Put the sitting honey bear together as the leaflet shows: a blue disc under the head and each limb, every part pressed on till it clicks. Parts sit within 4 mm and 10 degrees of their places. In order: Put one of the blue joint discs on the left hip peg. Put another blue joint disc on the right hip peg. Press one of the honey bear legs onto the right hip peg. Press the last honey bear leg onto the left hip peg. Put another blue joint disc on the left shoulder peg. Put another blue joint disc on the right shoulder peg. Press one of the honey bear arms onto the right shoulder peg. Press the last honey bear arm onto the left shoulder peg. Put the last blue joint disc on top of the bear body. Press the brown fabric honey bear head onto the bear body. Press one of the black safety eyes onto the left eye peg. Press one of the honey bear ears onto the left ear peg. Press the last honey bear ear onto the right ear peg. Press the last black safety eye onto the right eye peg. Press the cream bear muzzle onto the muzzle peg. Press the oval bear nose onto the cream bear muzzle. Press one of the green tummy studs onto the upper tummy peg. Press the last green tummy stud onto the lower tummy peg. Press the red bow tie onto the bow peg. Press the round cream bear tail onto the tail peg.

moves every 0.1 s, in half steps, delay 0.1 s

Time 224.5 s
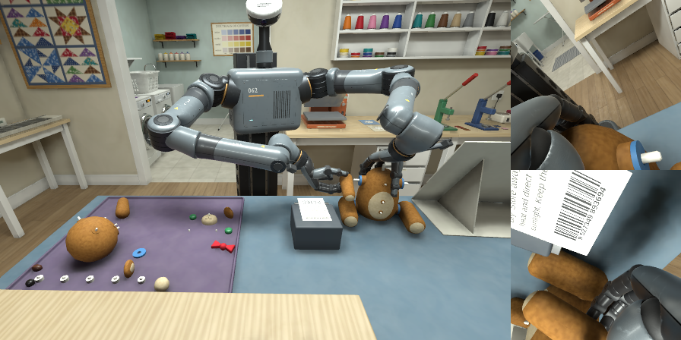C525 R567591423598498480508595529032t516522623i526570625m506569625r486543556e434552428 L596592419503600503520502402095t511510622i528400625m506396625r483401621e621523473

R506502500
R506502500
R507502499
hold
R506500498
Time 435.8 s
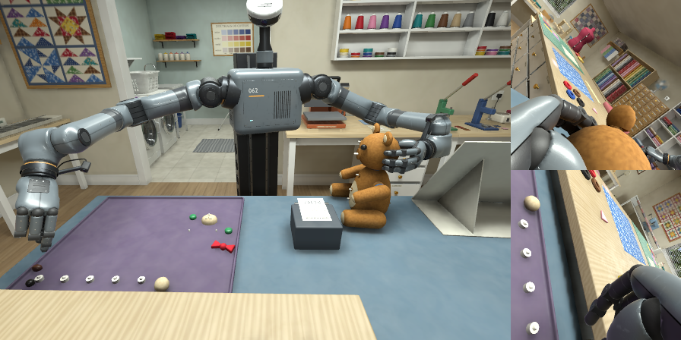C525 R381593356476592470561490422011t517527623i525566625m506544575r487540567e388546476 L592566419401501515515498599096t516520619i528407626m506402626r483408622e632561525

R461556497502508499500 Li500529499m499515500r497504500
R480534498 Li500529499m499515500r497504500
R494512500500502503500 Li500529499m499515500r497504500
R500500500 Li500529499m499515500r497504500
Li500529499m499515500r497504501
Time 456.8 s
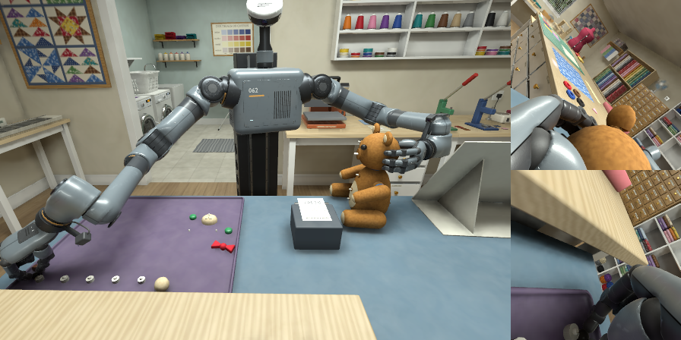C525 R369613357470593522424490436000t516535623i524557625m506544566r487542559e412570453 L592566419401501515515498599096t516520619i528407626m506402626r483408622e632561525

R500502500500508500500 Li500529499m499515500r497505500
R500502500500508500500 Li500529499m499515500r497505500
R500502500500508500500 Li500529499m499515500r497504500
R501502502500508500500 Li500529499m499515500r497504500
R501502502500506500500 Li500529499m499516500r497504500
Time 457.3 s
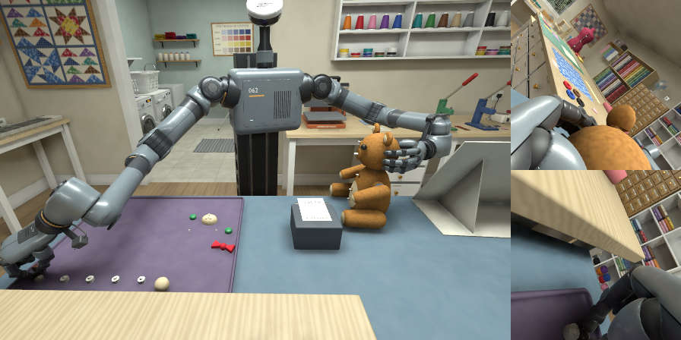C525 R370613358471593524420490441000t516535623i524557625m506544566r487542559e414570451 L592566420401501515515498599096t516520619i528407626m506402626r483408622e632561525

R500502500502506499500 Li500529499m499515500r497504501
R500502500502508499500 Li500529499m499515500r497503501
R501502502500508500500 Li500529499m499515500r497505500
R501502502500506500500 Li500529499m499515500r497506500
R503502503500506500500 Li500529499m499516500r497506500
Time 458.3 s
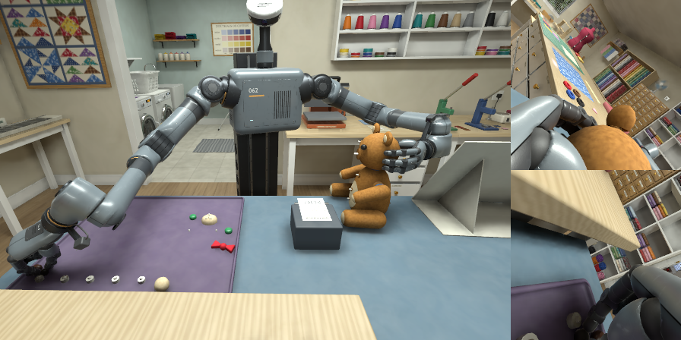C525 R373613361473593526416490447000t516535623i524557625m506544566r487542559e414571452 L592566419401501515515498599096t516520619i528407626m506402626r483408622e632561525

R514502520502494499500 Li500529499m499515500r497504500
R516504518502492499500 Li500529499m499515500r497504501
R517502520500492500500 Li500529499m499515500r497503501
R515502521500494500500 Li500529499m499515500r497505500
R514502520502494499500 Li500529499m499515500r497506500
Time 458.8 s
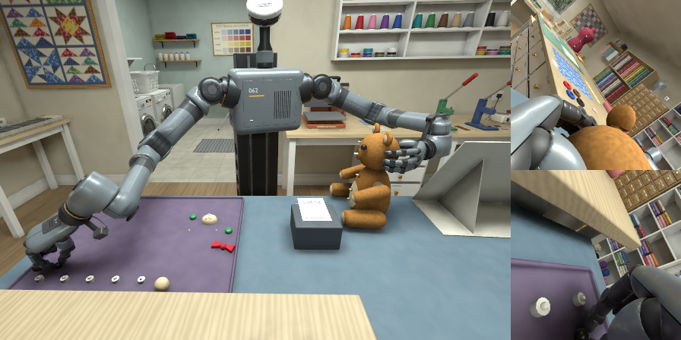C525 R377613366471593524419490442000t516535623i524557625m506544566r487542559e410574459 L592566419401501515515498599096t516520619i528407626m506402626r483407622e632561525

Li500529499m499516500r497506500
R503502503 Li500529499m499516499r497505500
Li500529499m499516499r497505500
Li500529499m499515500r497504500
R498502501t502503499 Li500529499m499515500r497504500
Rt501501500i500498500 Li500529499m499515500r497504500
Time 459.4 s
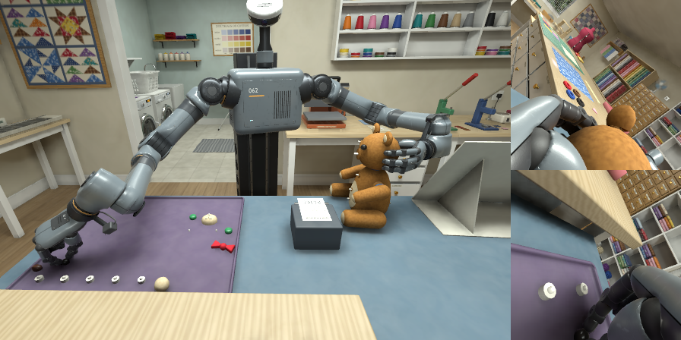C525 R379613368471593524421491440000t516535623i524557625m506544566r487542559e409575462 L592566420401501515515498599096t516520619i528407626m506402626r483408622e632562525

Rt500499500i500501500 Li500529499m499515500r497504500
Rt500499500 Li500529499m499515500r497504501
Rt500498500i500502500 Li500529499m499515500r497503501
Rt500497500i500503500 Li500529499m499515500r497505500
Rt500494500i500507500m500500501r500500501 Li500529499m499515500r497506500
R500500500t501490500i501510499m500500504r500499504 Li500529499m499515500r497506500
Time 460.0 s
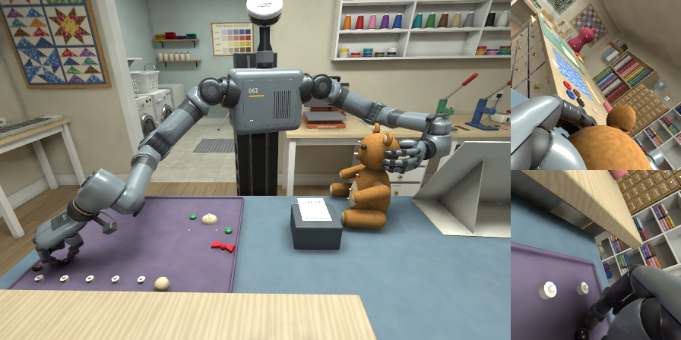C525 R379614369471593524421491440004t516531623i525560625m506544566r487542559e409575462 L592566419401501515515498599096t516520619i528407626m506402626r483408622e632561525

Rt501493500i501507500m500500506r500499505 Li500529499m499515500r497504500
Rt500497500m500500506r500499505 Li500529499m499515500r497504500
Rm500500505r500500504 Li500529499m499515500r497504500
Li500529499m499515500r497504500
R500498500 Li500529499m499515500r497504500
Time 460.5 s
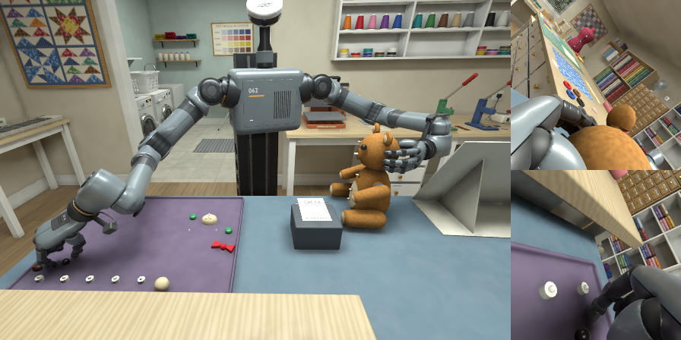C525 R379614369471593524421491440015t516524623i525568625m506544574r487540566e409575463 L592566419401501515515498599096t516520619i528407626m506402626r483408622e632561525

R500480500 Li500529499m499515500r497504500
R500460500 Li500529499m499515500r497503501
R500452500 Li500529499m499515500r497503501
R500456500 Li500529499m499515500r497505500
R500472500 Li500529499m499515500r497506500
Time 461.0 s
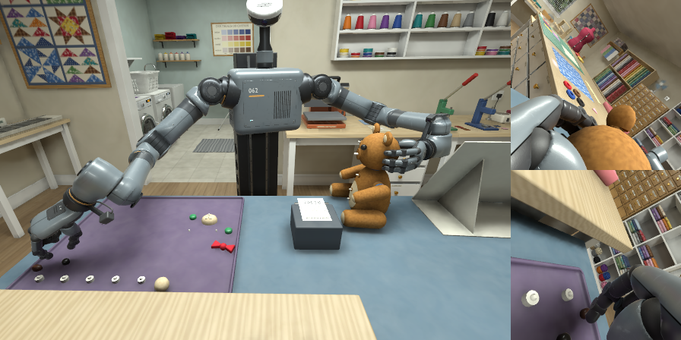C525 R379606369471593524421491440015t516524623i525568625m506544575r487541566e408573462 L592566419401501515515498599096t516520619i528407626m506402626r483407622e632561525

Li500529499m499515500r497506500
Li500529499m499516500r497505500
Li500529499m499515500r497504500
Li500529499m499515500r497504500
Rt500497501i500505501 Li500529499m499515500r497504500
Rt500486502i501516502 Li500529499m499515500r497504500
Rt500473501i502528501 Li500529499m499515500r497504500
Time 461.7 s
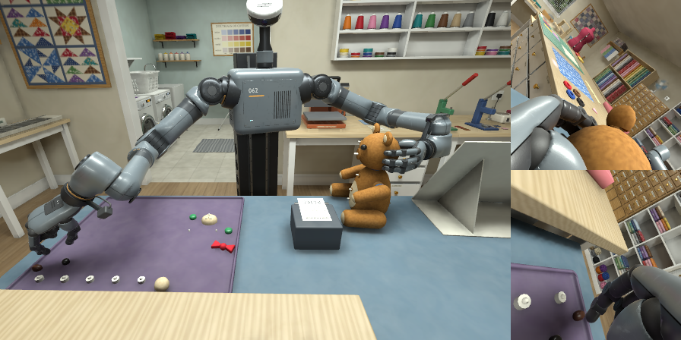C525 R379603368471593524421491440018t516523624i526571626m506544575r487541566e407573461 L592566419401501515515498599096t516520619i528407626m506402626r483408622e632561525

Rt501468498i503530498 Li500529499m499515500r497503501
Rt501476497i502521497 Li500529499m499515500r497503501
Li500529499m499515500r497505500
Li500529499m499515500r497506500
Li500529499m499515500r497506500
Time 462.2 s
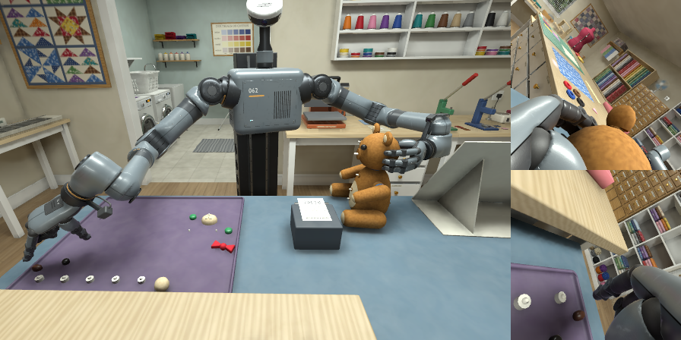C525 R379603368471593524421491440069t517488622i529603624m506544575r487541566e407573461 L592566419401501515515498599096t516520619i528407626m506402626r483408622e632561525

Rt500501500i500498500 Li500529499m499515500r497504500
R497502503494500492500t499507502i499493501 Li500529499m499515500r497504500
R495506504486502483500t500512501i499490500 Li500529499m499515500r497504500
R495512504477502473500t500515499i499492499 Li500529499m499515500r497504500
R494514502472502466500t500512496 Li500529499m499515500r497504500
R494512505475502471500t500511490i500494493 Li500529499m499515500r497504500
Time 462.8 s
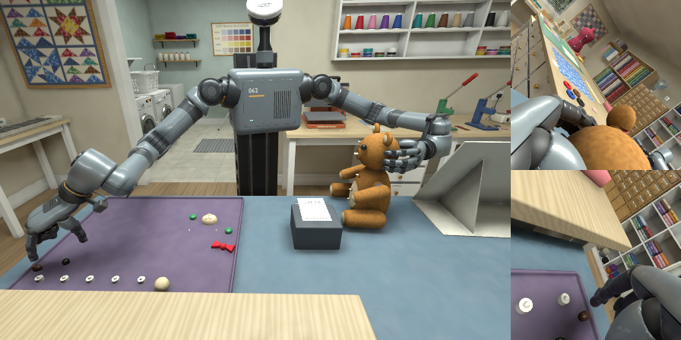C525 R379605369483598514419494441051t517500624i528591626m506544575r487541566e407575466 L592566419401501515515498599096t516520619i528407626m506402626r483408622e632561525

R495508504482502479500t500512486i499489486 Li500529499m499515500r497504501
R497504503490502488500t500511488i499489485 Li500529499m499515500r497503501
Rt500510493i499490490 Li500529499m499515500r497505500
Rt500509497i499490496 Li500529499m499515500r497506500
Rt500504499i500500499 Li500529499m499515500r497506500
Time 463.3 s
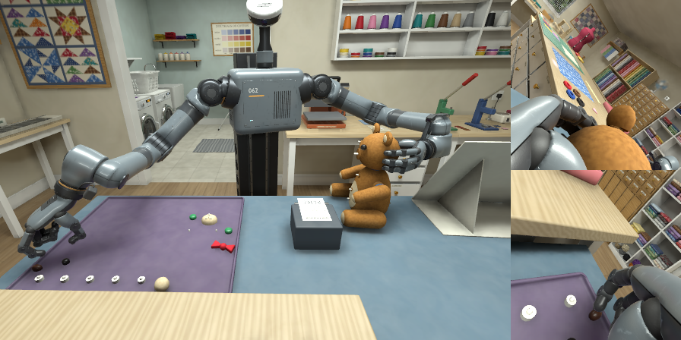C525 R378607369500600500418500443026t517518608i527576610m506544575r487541566e407579471 L592566419401501515515498599096t516520619i528407626m506402626r483408622e632561525

Rt500505499i500499499m500500497r500500498 Li500529499m499515500r497504500
R500500500t500501500i500496500m500500501r500499500 Li500529499m499515500r497504500
Ri500495500m500500501 Li500529499m499515500r497504500
Ri500498501r500500501 Li500529499m499515500r497504500
R500500500t500501500i500499499m500500499 Li500529499m499515500r497504500
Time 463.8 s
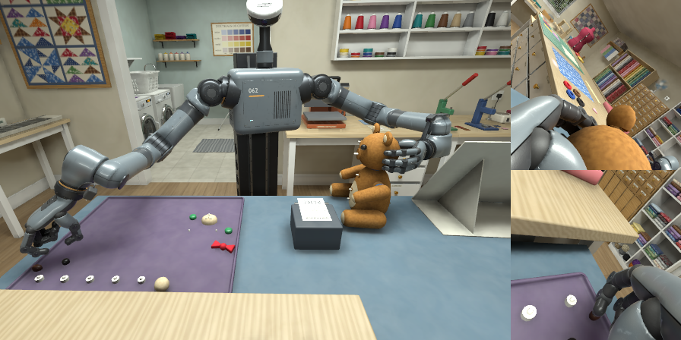C525 R378607369500600500418500443016t517524607i526569609m506544575r487540566e407579471 L592566419401501515515498599096t516520619i528407626m506402626r483408622e632561525

R500512500t500499500i500499500m500501500 Li500529499m499515500r497504500
R502532499t500501500i500496499m500500499r500500499e501502504 Li500529499m499515500r497503501
R502544499t500499500i500500501m500500501r500500501 Li500529499m499515500r497503501
R500544500t500502500i500499500m500500499r500500499 Li500529499m499515500r497505501
R500536500t500501500i500501500m500500501r500500501 Li500529499m499515500r497506500
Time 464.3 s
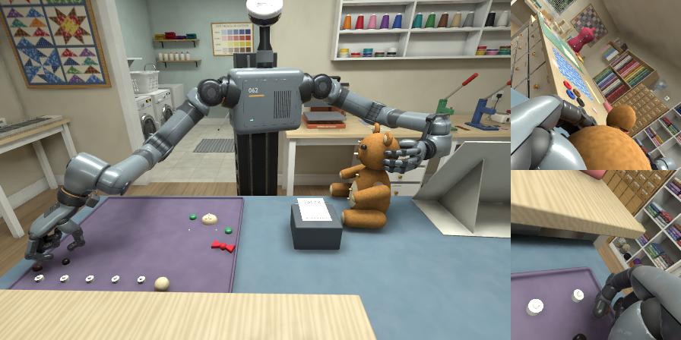C525 R379613369500600500418500443015t517524607i526567608m506544574r487540566e407579472 L592566419401501515515498599096t516520619i528407626m506402626r483407622e632561525

R498524501 Li500529499m499515500r497505500
R500514500i500501500 Li500529499m499515500r497505500
Li500529499m499515500r497506500
Li500529499m499515500r497506500
Li500529499m499515500r497506500
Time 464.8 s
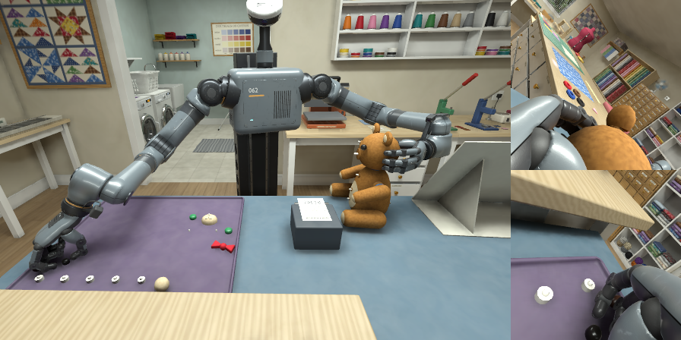C525 R379619369500600500418500443015t517525607i526568609m506544575r487540567e408581473 L592566419401501515515498599096t516520619i528407626m506402626r483408622e632561525

Li500529499m499515500r497505500
Rt500499501 Li500529499m499515500r497504500
Li500529499m499515500r497504500
R500502500 Li500529499m499515500r497504500
Li500529499m499515500r497504500
Li500529499m499515500r497504500
Li500529499m499515500r497504500
Li500529499m499515500r497504501
Rt500505500i500495500 Li500529499m499515500r497503501
Li500529499m499515500r497505500
Li500529499m499515500r497506500
Ri500495500 Li500529499m499516500r497506500
Li500529499m499516499r497505500
Rt500501500i500495500 Li500529499m499515499r497505500
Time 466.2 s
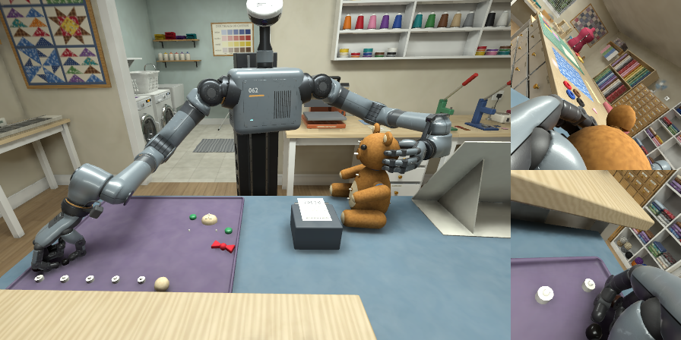C525 R379619369500600500418500443007t517529607i525563609m506544575r487540567e408581472 L592566420401501515515498599096t516520619i528407626m506402626r483408622e632561525

Rt500502500i500495500 Li500529499m499515500r497504500
Rt500503500i500498500 Li500529499m499515500r497504500
Rt500501499i500499499m500500499r500500499 Li500529499m499515500r497504500
Rt501505498i500495497m500500497r500500497 Li500529499m499515500r497504500
Rt501509496i499491495 Li500529499m499515500r497504501
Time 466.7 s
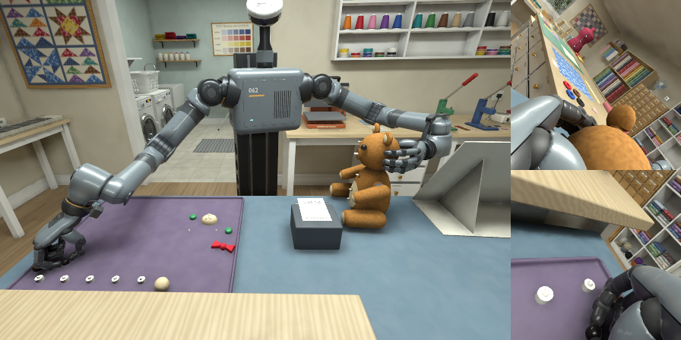C525 R379619369500600500418500443004t517531607i525559609m506544575r487540567e408581472 L592566420401501515515498599096t516520619i528407626m506402626r483408621e632561525

Rm500500497r500500497 Li500529499m499515500r497503501
Rt501510497i499490496m500500497r500500497 Li500529499m499515500r497505500
Rt502510497i499490495m500500497r500500497 Li500529499m499515500r497506500
Rm500500497r500500497 Li500529499m499516500r497506500
Rm500500497r500500497 Li500529499m499516500r497505500
